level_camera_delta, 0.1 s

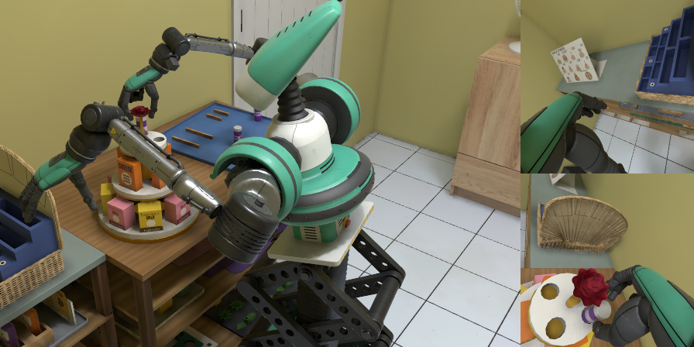R -313 694 1454, -2 100 -2, -98 -2 -21, 39, tips 15 20 124, 24 74 125, 7 74 125, -10 41 64, -22 39 58. L -380 664 959, 1 100 -1, 99 -1 16, 96, tips 15 12 123, 21 -106 124, 4 -106 125, -13 -107 122, -28 -104 102. Base. Camera 1753, 1 52 86, 100 -2 0

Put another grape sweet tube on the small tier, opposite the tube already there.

R512471520503502500503t500498500i500502500m500501500r500500502l500500500 L500500500
